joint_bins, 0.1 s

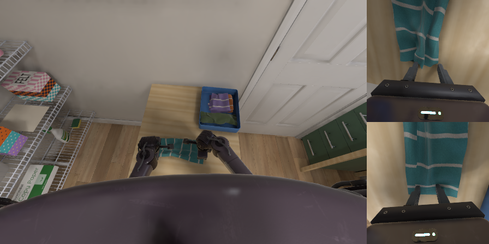R joints -4 10 -24 83 -25 -73 -33, 365 -111 775, 0 0 -100, 99 -14 0, 40. L joints -15 -2 -15 91 17 -65 -101, 384 128 795, 18 -3 -98, -97 14 -18, 50. Torso joints 896. Base. Camera 119 -3 1589, 49 -2 -87, -4 -100 0

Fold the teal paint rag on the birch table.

128 128 128 128 128 128 128 92 132 130 125 127 130 120 129 94 128 128 128 128
